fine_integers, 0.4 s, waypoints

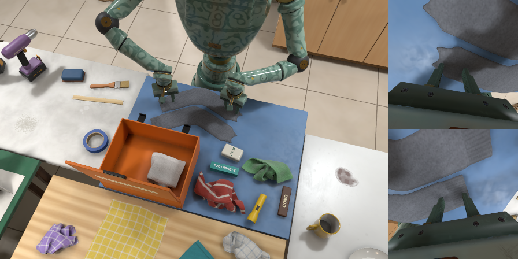R 361 -173 27, -1 0 -100, 42 -91 0, 43. L 334 130 28, 0 0 -100, -25 -97 0, 44. Base. Camera 1177 200 1368, -46 -14 -88, -25 97 -2
36132,-17311,2741,-30662,-6812,101,4266,33424,13002,2803,-31153,4008,-76,4400,0,0,0

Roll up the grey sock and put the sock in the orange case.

36163,-17259,1575,-30657,-6809,72,4266,33426,13008,1628,-31158,4009,-98,4400,-16,-11,1
